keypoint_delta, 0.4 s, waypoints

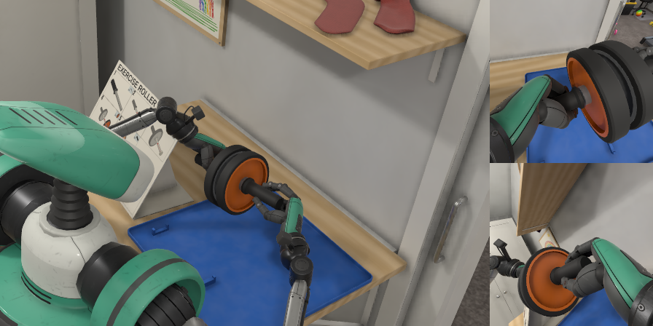R 134 900 1168, -70 9 71, 58 -50 64, 22, tips 16 28 124, 24 66 126, 6 65 125, -10 43 56, -22 41 51. L 31 944 1264, 26 78 -57, -79 -17 -60, 0, tips 15 -43 122, 21 -51 123, 4 -47 122, -12 -52 119, -27 -51 109. Base. Camera 2026, 6 57 82, 99 -10 0

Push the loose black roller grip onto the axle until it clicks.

R493501506509492510491508491t503535485i497478492m500484493r500500500l501500501 L499499501501499498502499498t505478490i498518490m500502498r500500500l500500500 B500500500
